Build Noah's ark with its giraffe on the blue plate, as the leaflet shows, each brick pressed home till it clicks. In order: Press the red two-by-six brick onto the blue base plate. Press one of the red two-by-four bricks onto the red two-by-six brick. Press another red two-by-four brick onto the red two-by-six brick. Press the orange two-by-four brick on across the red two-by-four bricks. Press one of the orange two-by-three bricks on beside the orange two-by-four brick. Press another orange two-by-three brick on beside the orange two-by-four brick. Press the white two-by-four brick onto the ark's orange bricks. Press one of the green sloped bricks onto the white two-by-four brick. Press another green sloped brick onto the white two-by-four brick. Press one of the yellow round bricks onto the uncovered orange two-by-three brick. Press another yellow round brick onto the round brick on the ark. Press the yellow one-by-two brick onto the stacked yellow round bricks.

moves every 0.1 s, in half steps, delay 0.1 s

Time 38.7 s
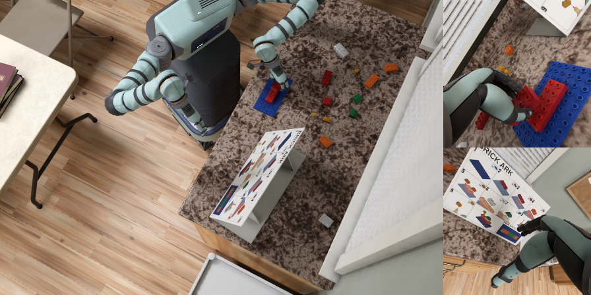C571 R460894409500600500562500422081t513490603i518589604m503590605e387896432 L538949472501600501428501569026t513481604i518442605m503442605e573893542

L492506514501466498500
L494508510500470500500
L499514506500482500500
L500516504
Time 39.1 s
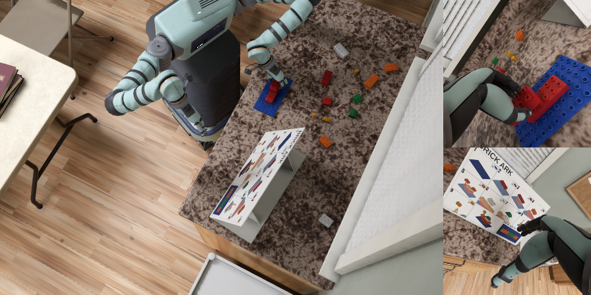C571 R460894409500600500562500422081t513490603i518589604m503590605e387896432 L537951474502600501413501550026t513481604i518442605m503442605e568887536

L501510503
hold
hold
hold
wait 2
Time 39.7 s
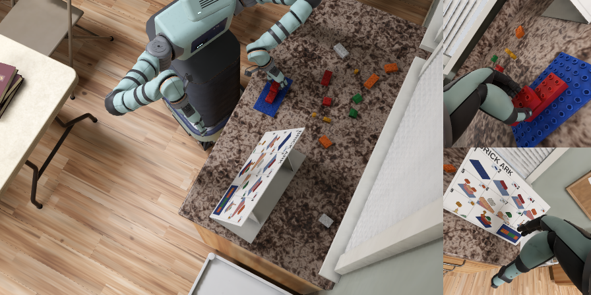C571 R460894409500600500562500422081t513490603i518589604m503590605e387896432 L537954474502600502413501549026t513481604i518442605m503442605e567887535

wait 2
L503500502500498500500
L505502503500496500500
L502504504
L500504504
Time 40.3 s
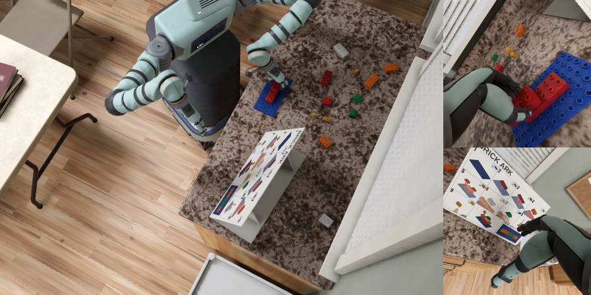C571 R460894409500600500562500422081t513490603i518589604m503590605e387896432 L538954474502600502412501548026t513481604i518442605m503442605e567888535

L500504504
L501506503
hold
hold
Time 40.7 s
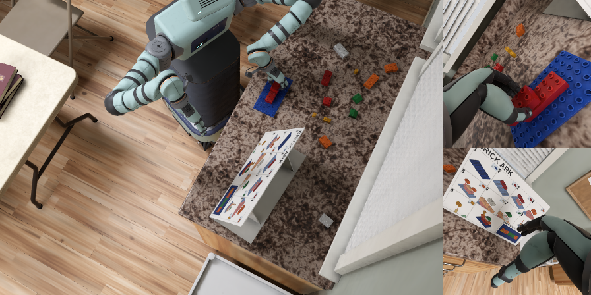C571 R460894409500600500562500422081t513490603i518589604m503590605e387896432 L538955474502600502412501548026t513480604i518442605m503442605e567888534

Lt500481495i499512497m501508497
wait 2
L500500504
L500494504
L501492503
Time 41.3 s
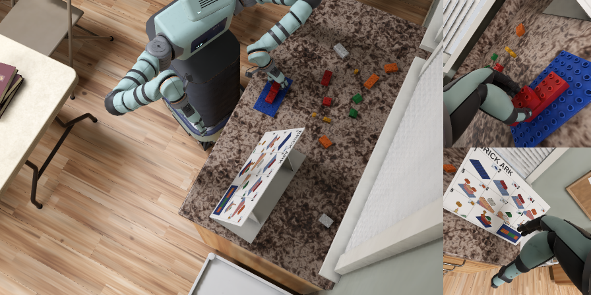C571 R460894409500600500562500422081t513490603i518589604m503590605e387896432 L538955474502600502412501548026t513481604i517442605m504442605e567888534

L499490502
hold
hold
hold
